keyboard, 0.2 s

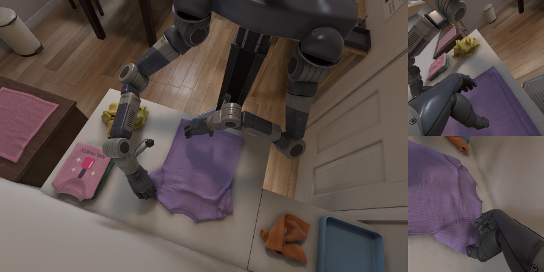R -170 818 139, 0 100 0, 59 0 -81, 46, tips 15 17 124, 21 77 126, 4 77 125, -12 78 122, -27 80 109. L 39 757 359, 7 100 -2, 97 -7 -21, 80, tips 15 1 125, 21 -94 125, 4 -94 125, -13 -95 122, -28 -96 107. Base. Camera 1615, 7 91 41, 100 -7 0

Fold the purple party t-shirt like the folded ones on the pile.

R> d1 s1 x3 thumb 0 2 0 index 0 -1 0 middle 0 -2 0 ring 0 -2 0 little 0 -2 0 L> a2 r1 thumb 0 2 0 index 0 1 0
